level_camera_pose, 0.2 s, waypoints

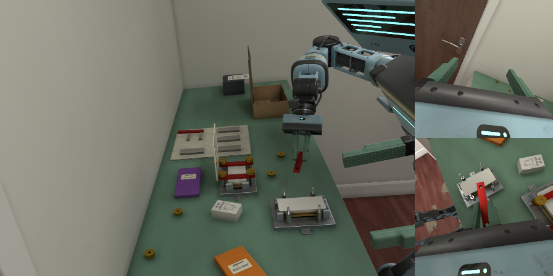R 208 563 998, -22 74 -63, -94 0 33, 17. L 157 276 384, -98 18 9, 4 -27 96, 110. Base. Camera 1506, -5 43 90, 99 11 0
R552641499478574437406500533017 L539569346402518509504473596110 B500500500

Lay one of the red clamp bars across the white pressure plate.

R560640485487574435402500520012
